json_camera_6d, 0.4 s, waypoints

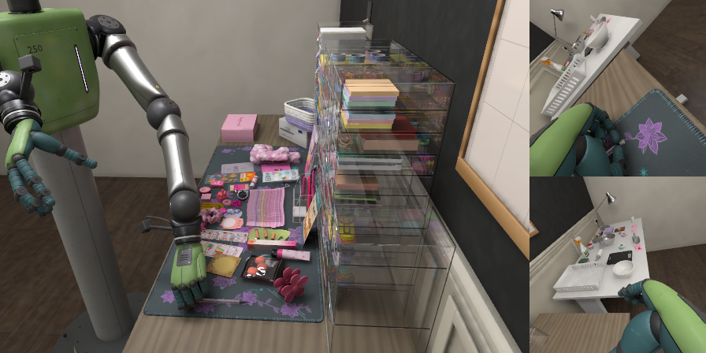R -337 9 642, 77 61 21, -23 56 -80, 96, tips 15 -12 123, 21 106 124, 4 106 125, -13 107 122, -28 104 102. L -165 289 848, 20 89 42, 4 -43 90, 0, tips 18 -36 105, 19 -54 107, 7 -44 69, -10 -40 62, -21 -40 55. Camera 655, -2 -88 -48
{"right": {"position": [-0.337, 0.009, 0.642], "rotation": [0.601, -0.562, -0.569, -0.226, 0.563, -0.795], "gripper": 0.096, "thumb": [0.015, -0.012, 0.123], "index": [0.021, 0.106, 0.124], "middle": [0.004, 0.106, 0.125], "ring": [-0.013, 0.107, 0.122], "little": [-0.028, 0.104, 0.102]}, "left": {"position": [-0.165, 0.289, 0.848], "rotation": [-0.979, 0.160, 0.124, 0.044, -0.432, 0.901], "gripper": 0.000, "thumb": [0.018, -0.036, 0.105], "index": [0.019, -0.054, 0.107], "middle": [0.007, -0.044, 0.069], "ring": [-0.010, -0.040, 0.062], "little": [-0.021, -0.040, 0.055]}}

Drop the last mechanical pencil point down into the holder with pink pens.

{"right": {"position": [-0.337, 0.009, 0.642], "rotation": [0.601, -0.561, -0.569, -0.227, 0.563, -0.795], "gripper": 0.096, "thumb": [0.015, -0.012, 0.123], "index": [0.021, 0.106, 0.124], "middle": [0.004, 0.106, 0.125], "ring": [-0.013, 0.107, 0.122], "little": [-0.028, 0.104, 0.102]}, "left": {"position": [-0.165, 0.284, 0.847], "rotation": [-0.979, 0.159, 0.125, 0.044, -0.435, 0.899], "gripper": 0.000, "thumb": [0.018, -0.038, 0.105], "index": [0.020, -0.052, 0.106], "middle": [0.007, -0.045, 0.064], "ring": [-0.010, -0.041, 0.058], "little": [-0.021, -0.041, 0.053]}}
